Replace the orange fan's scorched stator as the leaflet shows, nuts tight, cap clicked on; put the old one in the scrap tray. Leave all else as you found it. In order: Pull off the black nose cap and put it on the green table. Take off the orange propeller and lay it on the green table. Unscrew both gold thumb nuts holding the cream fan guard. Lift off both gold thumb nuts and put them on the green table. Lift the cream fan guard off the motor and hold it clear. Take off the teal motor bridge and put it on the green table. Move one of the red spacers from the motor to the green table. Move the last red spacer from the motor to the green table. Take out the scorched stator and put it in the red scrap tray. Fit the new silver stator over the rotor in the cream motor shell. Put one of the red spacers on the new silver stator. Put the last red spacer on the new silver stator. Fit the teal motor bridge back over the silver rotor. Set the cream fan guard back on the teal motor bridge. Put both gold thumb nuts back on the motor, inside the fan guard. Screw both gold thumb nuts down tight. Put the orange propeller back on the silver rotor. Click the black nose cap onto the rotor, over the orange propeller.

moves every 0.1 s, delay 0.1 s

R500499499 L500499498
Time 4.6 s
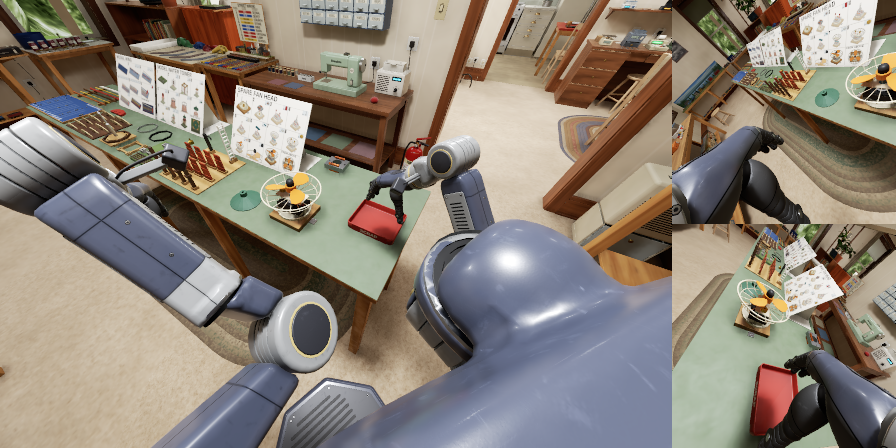C549 R533609360500600500441500581096t515488623i521606624m504606625r487607622l472604602e583612298 L419583317500600500559500419096t515512623i521394624m504394625r487393622l472396602e486580271 E464548

Lm500502500
Li498500500m500519499r500511501l500502501
L500500499i496500500m500544485r500542494l502524507
Li495500500m501554462r502563467l506554496
Lm502539457r503549448l507560468
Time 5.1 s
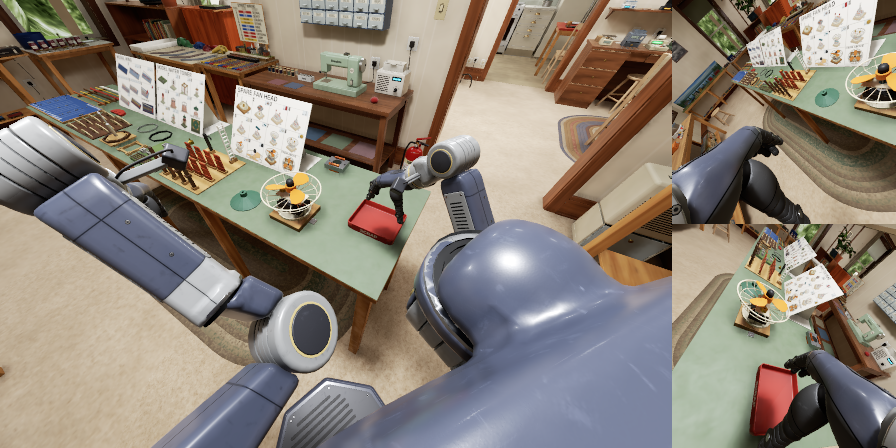C549 R533609360500600500441500581096t515488623i521606624m504606625r487607622l472604602e583612298 L419582317500600500559500419096t515512623i520394624m504407625r487402622l472398604e486580271 E464548

Li498500500m502516470r502521458l505537455
Lm501504488l501510466
Lm500501494
Lm500500496r500500498l500498495
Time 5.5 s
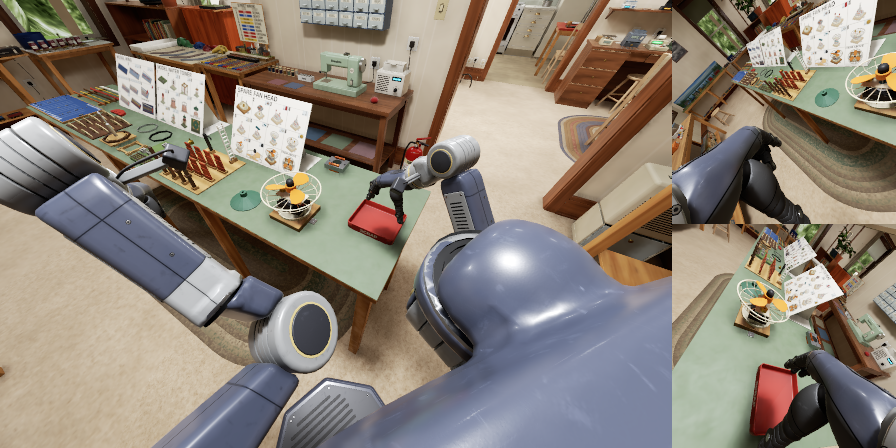C549 R533609360500600500441500581096t515488623i521606624m504606625r487607622l472604602e583612298 L419583317500600500559500419071t515512623i516395624m506456579r490460572l479463569e486580271 E464548

Rm500498500 Lr500500498l500499497
Ri498500500m500481499r500489501l500498501 Lr500500498l501500498
Ri496500500m500456485r500458494l502476507 Lr500500498
Ri495500500m502446462r502437467l506446496 Lr500500498
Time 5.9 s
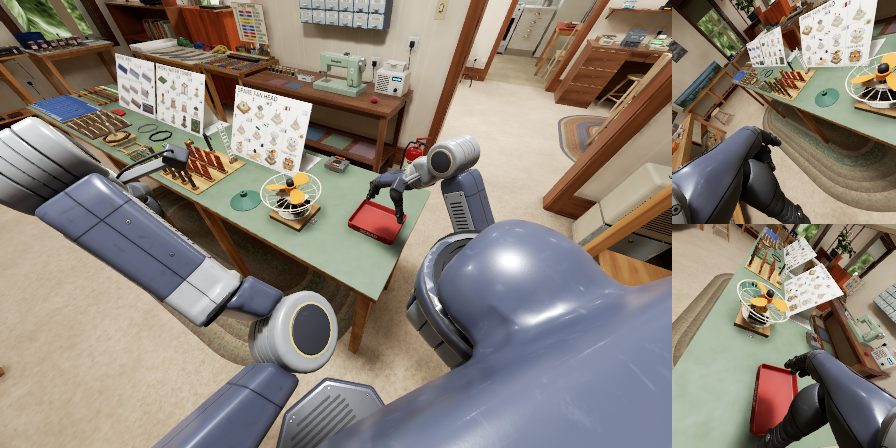C549 R533609360500600500441500581096t515488623i521606624m504600625r487604622l472604603e583612298 L419583317500600500559500419072t515512623i515394624m506456575r490460568l478461560e486580271 E464548

Rm502461457r503451448l507440468
Ri498500500m502484470l505463455 Lr500499499
Rl501490466
Rm500499494
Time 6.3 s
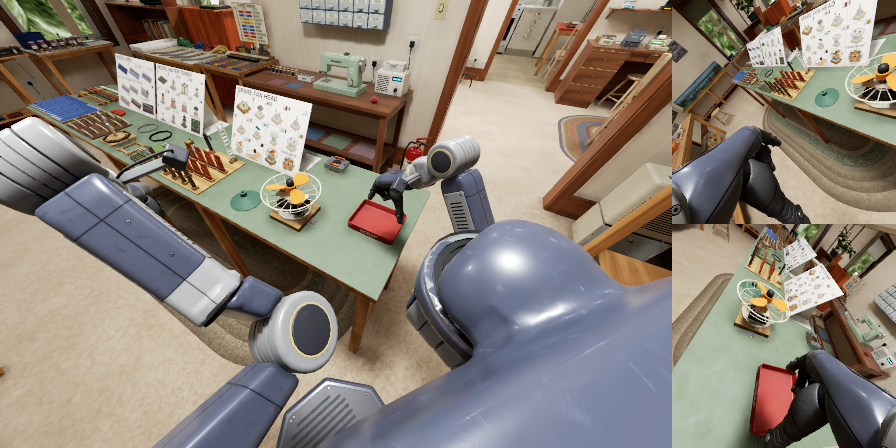C549 R533609360500600500441500581071t515488623i516604624m506544581r490540574l479538576e583612298 L419583317500600500559500419072t515512623i515394624m506456575r490460567l479461560e486580271 E464548

Rm500500496r500500498l500502495
Rm500500497r500501496l501501497 L499499498
Rr500501496 L498498499500500501500
Rr500500498l500500499 L497495499501501503500
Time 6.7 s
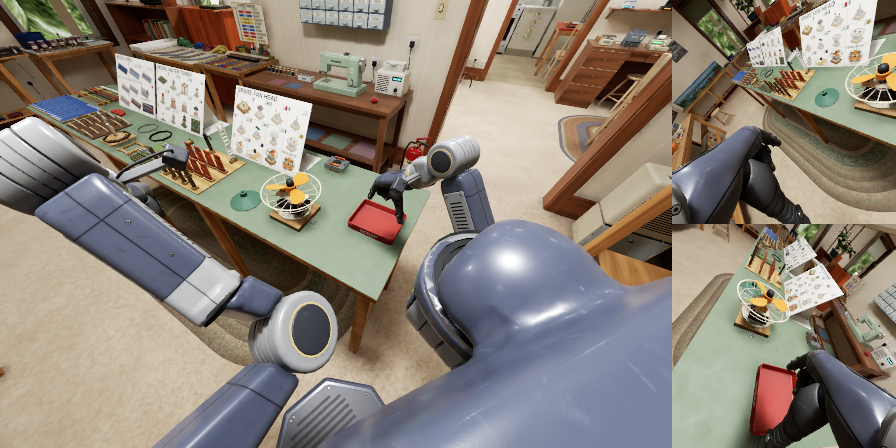C549 R533609360500600500441500581072t515488623i515606624m506544575r490539569l478539561e583612298 L419583317500600500559500419072t515512623i515394624m506456575r490460566l479461560e486580271 E464548

Rr500500499 L496493500501502505500e495505501
L494491501501502506500e492508502
L492489501501502508500e489509503
L491486502501503510500e488509503
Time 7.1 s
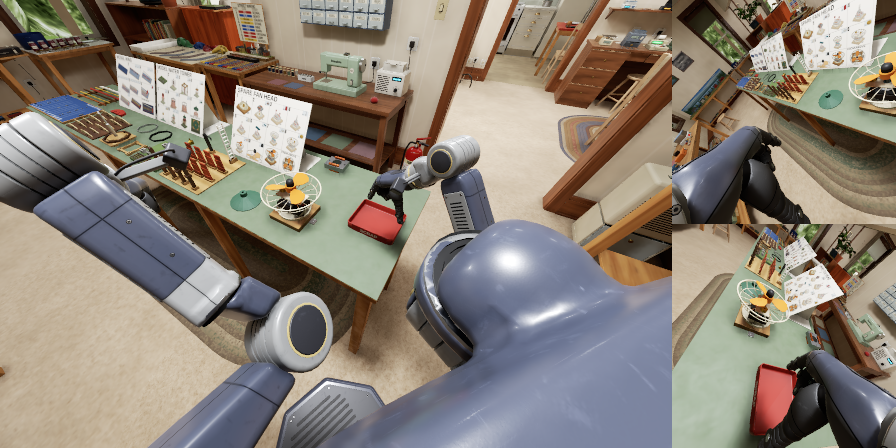C549 R533609360500600500441500581072t515488623i515606624m506544574r490540566l479539560e583612298 L417580318494600501557504418072t515512623i515394624m506456575r490460566l479461560e484582271 E464548

L490483503502504511500e486511503
L490480503503503512500e482511504
L489477503504503513500e479511504
L489473504505502514500e476511504
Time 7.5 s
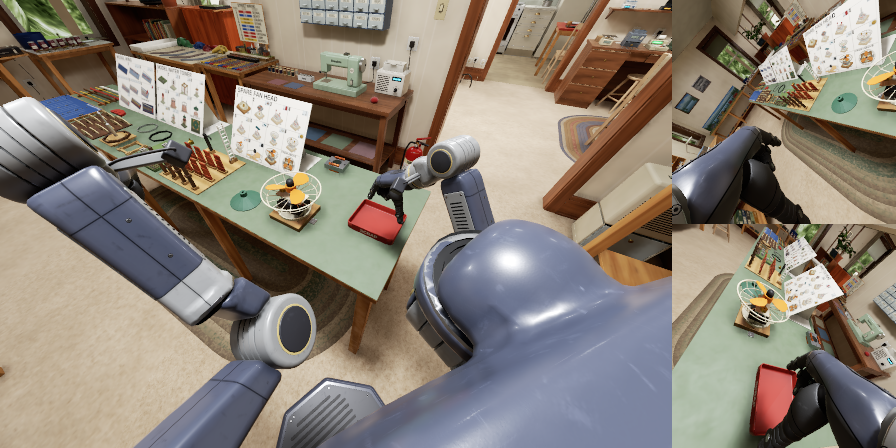C549 R533609360500600500441500581072t515488623i515606624m506544574r490540566l479539560e583612298 L412572320476597504551516416072t515512623i515394624m506456575r490460566l479461560e477586273 E464548

L489469504508502513500e472509505
L489467504510502513500e468508505
L490463503512501513500e466508504
L493462503513502513500e464507502
